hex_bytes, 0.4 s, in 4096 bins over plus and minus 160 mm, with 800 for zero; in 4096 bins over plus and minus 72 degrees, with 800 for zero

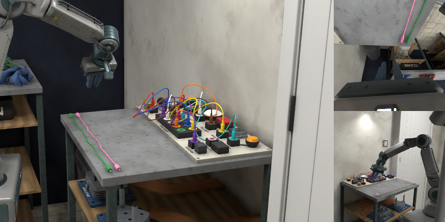R -251 488 1895, -30 80 52, -86 1 -51, 18. Base. Camera 606, 1 29 96, 100 -2 0

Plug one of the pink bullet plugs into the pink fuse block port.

9AEA3AA0C88C677888D53800800800
